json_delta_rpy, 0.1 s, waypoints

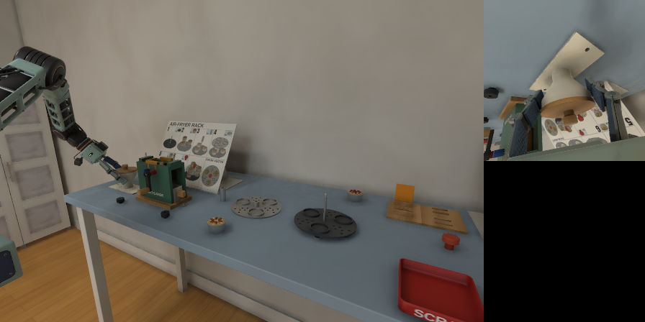R 601 233 55, 45 -46 -76, 71 70 0, 87. Base. Camera -80 -693 373, 86 45 -25, 46 -89 -2

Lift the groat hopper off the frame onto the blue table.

{"arm": {"position": {"x": 0.0, "y": 0.0, "z": -3.8}, "rotation": {"roll": 0.1, "pitch": 0.1, "yaw": 0.1}, "grip": 0.56}, "base": {"forward": 0.7, "left": 0.4, "turn_left": 0.0}}
